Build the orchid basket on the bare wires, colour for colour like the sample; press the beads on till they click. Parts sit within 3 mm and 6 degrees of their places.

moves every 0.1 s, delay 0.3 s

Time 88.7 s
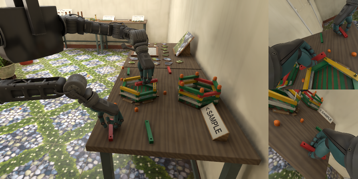C529 R477612387500600500599500511027t515526624i524567625m506568625r490540566e363560376 L515588438499600497459503591010t515466624i523440626m506440625r490457556e478545548

L500505500
hold
hold
hold
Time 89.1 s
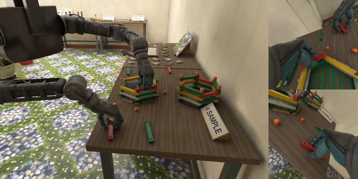C529 R477613387500600500599500511027t515526624i524567625m506568625r490540566e363560376 L515596439499600497459502591010t515466624i523440626m506440625r490457556e478548548

Rt500505500i500496500m500496500 Lt501491497i499505498m500504498
Lt500501500i500501500m500501500
Rt500505500i500495500m500496500 Lt500502500i500498500m500498500
Rt500504500i500495500m500496500 Lt500504500i500495500m500495500
Rt500504500i500495500m500496500 Lt500508500i500491500m500491500r500501502
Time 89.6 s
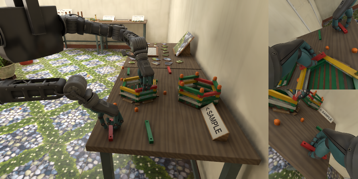C529 R477613387500600500599500511023t515528624i524566625m506567625r490540566e363560376 L515597439499600497459502591011t515466624i523440626m506440625r490457556e478548548

Rt500504500i500495500m500496500 Li500492500m500493500r500501505
Rt499500500i500500499m500495500 Lt500504500i500496500m500497500r500501506
Rt500501500i500499500m499500500 Lr500501506
Rt501508498i499496499m500498499r500500499 Lr500501505
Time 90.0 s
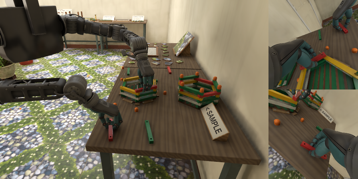C529 R477613387500600500599500511014t515532625i524561626m506562625r490540566e363560376 L515597439499600497459502591024t515472625i523434626m506433625r490458557e478548548

Rt501516495i499493498m500496497r500500497 Lr500501504
Rt502519494i498491497m500493497
Rr500500497
R500491500i498490497m499492497r500500497 L500494500
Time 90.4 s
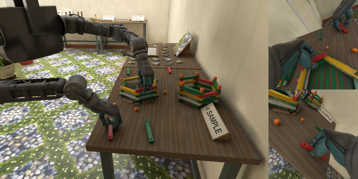C529 R477613387500600500599500511013t515533625i524560626m506561625r490540565e363560376 L515597439499600497459502591028t515475625i523431626m506432625r490459564e478548548

R500474500i499490497 L500484500
R501457500r500500497 L500474500
R501447500 L501469500
R501451500t502517494r500501497 L501471500
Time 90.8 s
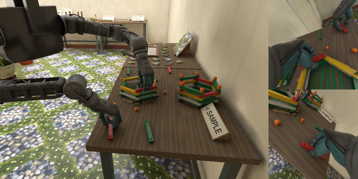C529 R477611387500600500599500511011t515534624i523560626m506560625r490541561e363560376 L515595439499600497459502591028t515475625i523431626m506432625r490460566e478548548

R500461500 L500478500
R500477500e502489498 L499487500
Rr500501498e501491498
hold
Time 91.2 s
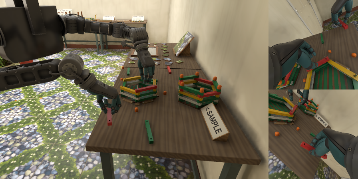C529 R477592387500600500599500511011t515534624i524559626m506560625r490541558e364553373 L515584439499600497459503591028t515475625i523431626m506432625r490460566e479544548

R499500500
hold
hold
B500499501
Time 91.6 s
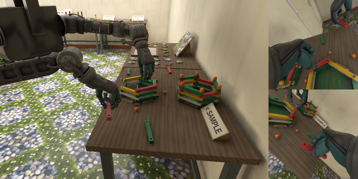C529 R477588387500600500599500511011t515534624i524559626m506560625r490542556e364550373 L515581439499600497459502591028t515475625i523431626m506432625r490460566e479543548

B503494511
L500500500 B508486527
B513476546
B516469559
B517466564
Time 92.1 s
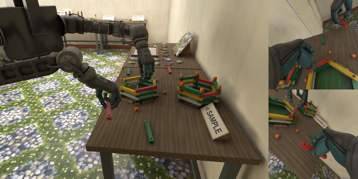C529 R478588387500600500599500511011t515534624i524559626m506560625r490542556e365550372 L515582439499600497459502591028t515475625i523431626m506432625r490460566e478543548

R500500499 B514467559
B509473547
B505484529
hold
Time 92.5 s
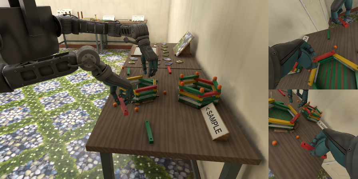C529 R491587394500600500597500526011t515534624i524559626m506560625r490542556e382550363 L521582451500600497445503584028t515475625i523431626m506432625r490460566e468543554

hold
hold
hold
hold
